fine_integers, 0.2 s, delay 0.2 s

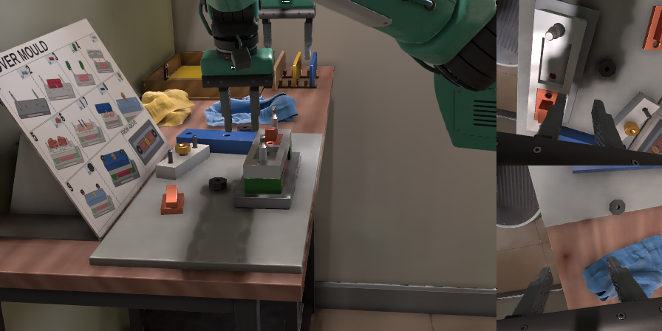R 497 -133 1023, 0 0 -100, 96 28 0, 69. L 446 198 971, 4 -14 -99, 94 35 -1, 33. Base. Camera -40 1187 1298, 41 -85 -34, -91 -42 -3
49707,-13260,102255,-18780,-25133,31,6856,44635,19818,97104,17319,24847,-1409,3269,0,0,0

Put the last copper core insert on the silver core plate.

49677,-13227,102250,-18784,-25141,49,6856,48897,27812,94330,16595,26254,-521,3257,3,-3,-3
